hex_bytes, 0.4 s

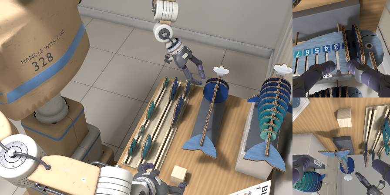R 59 799 458, 40 67 62, -84 0 55, 89, tips 0 -53 146, 0 53 146. L 211 837 892, 63 73 -25, 45 -9 89, 15, tips 0 16 146, 0 -16 146. Base. Camera 1007, 0 73 69, 100 0 0

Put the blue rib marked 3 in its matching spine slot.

7FD8028028008008004AA8008008008008008008987B87D9A7D7D4A6BE1A800800800800800800800800800
